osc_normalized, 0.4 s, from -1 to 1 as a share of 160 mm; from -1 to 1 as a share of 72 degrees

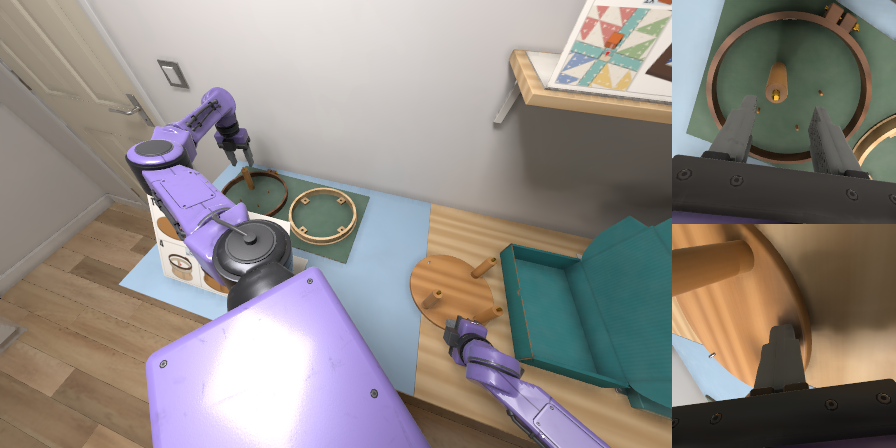R 434 17 877, 43 38 -82, -61 -54 -58, 0. L 149 822 1002, 1 2 -100, 83 -56 0, 52. Base. Head 58 54. Camera 88 64 1533, 31 50 -81, 85 -52 0

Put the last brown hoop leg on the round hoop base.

[0.000, 0.000, 0.000, 0.000, 0.000, 0.000, 1.00, -0.008, 0.018, 0.000, -0.005, 0.002, 0.008, -0.10, 0.000, 0.000, 0.000, 0.000, 0.000]
